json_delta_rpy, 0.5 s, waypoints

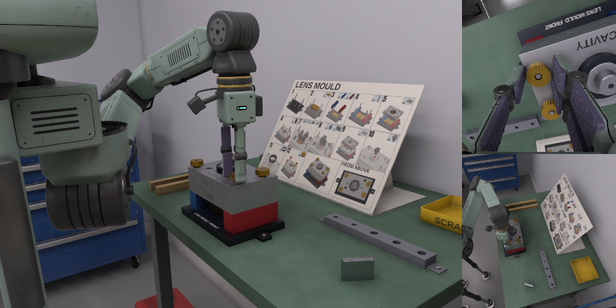R 481 -45 984, 0 0 -100, 36 93 0, 31. Base. Camera 76 -605 1188, 56 79 -24, 81 -58 -4

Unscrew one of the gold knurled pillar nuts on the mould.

{"arm": {"position": {"x": -0.3, "y": -0.4, "z": 0.1}, "rotation": {"roll": -0.2, "pitch": 0.0, "yaw": 6.5}, "grip": 0.17}, "base": {"forward": 0.0, "left": 0.1, "turn_left": 0.0}}
